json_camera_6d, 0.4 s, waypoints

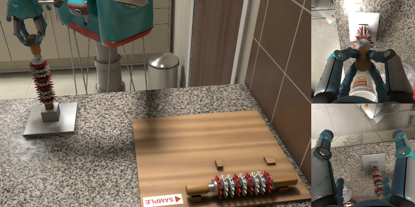R -431 -311 1089, 0 81 59, 71 41 -57, 126, tips 0 -73 123, 72 0 123, 0 72 123, -72 0 123. L -350 -182 913, -1 81 59, 81 35 -47, 21, tips 0 17 122, 17 0 123, 0 -18 122, -17 0 122. Base. Camera 1568, 0 -81 -59
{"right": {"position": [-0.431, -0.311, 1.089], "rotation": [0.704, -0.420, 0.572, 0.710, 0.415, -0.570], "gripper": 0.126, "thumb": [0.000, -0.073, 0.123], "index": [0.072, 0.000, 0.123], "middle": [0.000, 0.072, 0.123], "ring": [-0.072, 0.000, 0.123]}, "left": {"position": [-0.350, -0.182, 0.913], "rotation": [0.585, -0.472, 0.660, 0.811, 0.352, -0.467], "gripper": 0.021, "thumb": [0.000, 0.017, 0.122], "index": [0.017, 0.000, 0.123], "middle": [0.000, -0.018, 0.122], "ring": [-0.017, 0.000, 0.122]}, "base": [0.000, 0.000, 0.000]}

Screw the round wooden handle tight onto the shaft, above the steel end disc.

{"right": {"position": [-0.431, -0.311, 1.089], "rotation": [0.704, -0.420, 0.573, 0.710, 0.414, -0.570], "gripper": 0.126, "thumb": [0.000, -0.073, 0.123], "index": [0.072, 0.000, 0.123], "middle": [0.000, 0.072, 0.123], "ring": [-0.072, 0.000, 0.123]}, "left": {"position": [-0.350, -0.179, 0.915], "rotation": [0.584, -0.472, 0.660, 0.812, 0.351, -0.467], "gripper": 0.006, "thumb": [0.000, -0.003, 0.110], "index": [-0.013, 0.000, 0.103], "middle": [0.000, 0.011, 0.103], "ring": [0.012, 0.000, 0.103]}, "base": [0.000, 0.000, 0.000]}
